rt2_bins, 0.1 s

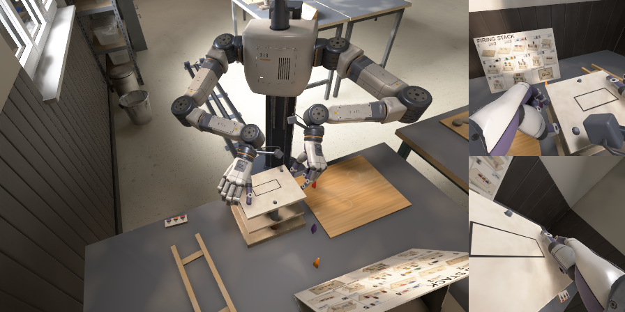R 667 -31 129, 40 -13 -91, 91 -7 41, 0, tips 65 95 80, 24 76 103, 5 84 111, -13 79 106, -32 69 91. L 566 156 160, 34 -39 -85, -80 -60 -4, 28, tips 21 -17 125, 15 -76 126, 6 -44 75, -10 -40 67, -21 -39 59. Base. Camera 1163 162 878, -66 -25 -71, -27 96 -8

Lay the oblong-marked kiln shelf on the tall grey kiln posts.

0 130 126 127 128 128 128 255 128 128 128 128 129 129 128 128 128 128 128 128 128 128 128 128 128 128 128 128 128 186 128 128 128 128 128 128 128 128 128 128 128 128 128 128 128 128 128 128
